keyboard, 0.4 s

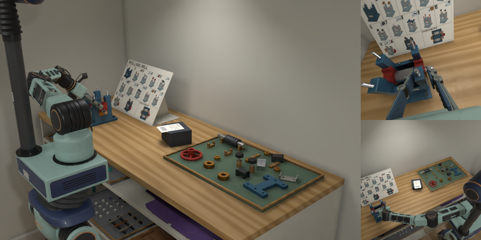R -444 720 2096, 54 71 46, 64 0 -77, 39. Base. Camera 830, 0 36 93, 100 1 0

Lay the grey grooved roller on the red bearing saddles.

> a22 r32 s16
